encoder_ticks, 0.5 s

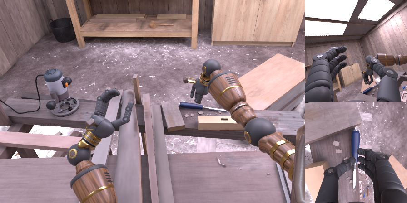R joints 68 19 35 12 -84 26, 802 -458 879, 35 -1 -94, 69 -67 27, 4, tips 0 -11 143, 23 11 146, 0 11 146, -23 11 146. L joints 54 -7 55 113 -72 -13, 727 -33 1155, 8 -85 52, -89 -30 -36, 50, tips 0 35 145, 23 -32 146, 0 -32 146, -23 -32 146. Torso joints 630. Camera 99 237 1711, 64 -40 -65, -58 -81 -8
2825,2269,2442,2189,1093,2346,4,0,-11,143,23,11,146,0,11,146,-23,11,146,2659,1968,2670,3337,1223,1899,50,0,35,145,23,-32,146,0,-32,146,-23,-32,146,630

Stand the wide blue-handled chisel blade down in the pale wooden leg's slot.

2827,2268,2438,2189,1094,2345,0,0,-4,143,23,4,146,0,3,146,-23,3,146,2660,1968,2668,3338,1224,1898,50,0,35,145,23,-33,147,0,-33,147,-23,-33,147,630
